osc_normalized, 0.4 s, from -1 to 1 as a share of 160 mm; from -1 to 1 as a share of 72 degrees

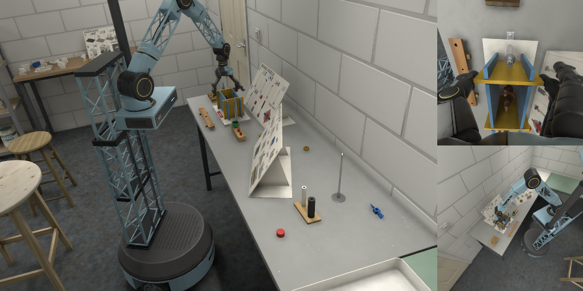R 365 603 136, 0 0 -100, 89 45 0, 126, tips 0 -78 176, 30 95 176, 0 71 178, -30 108 170. Base. Camera 855 -1483 1034, -23 82 -52, 97 21 -11

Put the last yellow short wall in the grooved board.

[0.001, 0.002, 0.009, 0.000, 0.000, 0.000, -0.79, 0.000, -0.177, -0.011, 0.000, 0.027, -0.016, 0.000, 0.262, 0.001, 0.000, 0.012, -0.010, 0.000, 0.000, 0.000]
